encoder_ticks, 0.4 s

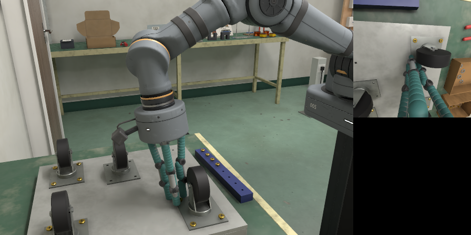R joints -48 51 55 66 -16 79 105, 604 116 827, -12 11 -99, -71 69 16, 19. Torso joints 696. Base. Camera 754 651 1215, -26 -90 -36, -96 29 -2
1507,2632,2676,2796,1867,2941,3247,19,696,0,0,2048

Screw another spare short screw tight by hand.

1557,2529,2683,2775,1797,2978,2898,19,695,0,0,2048
